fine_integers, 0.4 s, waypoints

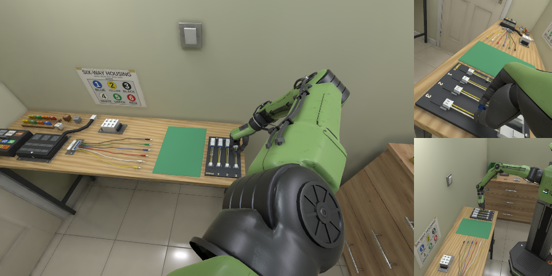R 265 -541 848, -8 24 -97, 85 53 6, 3, tips 15 35 124, 16 61 125, 7 45 63, -10 43 56. Head -55 48. Camera 95 -65 1479, 38 -55 -74, -82 -57 0
26495,-54069,84791,-14195,-25762,-2576,287,1533,3513,12413,1561,6079,12540,682,4523,6311,-1040,4270,5574,-9606,8388

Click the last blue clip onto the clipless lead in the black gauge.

26247,-54132,84642,-14306,-25706,-2594,0,1606,4462,12080,1771,5074,12205,679,4527,6306,-1038,4273,5567,-9599,8385
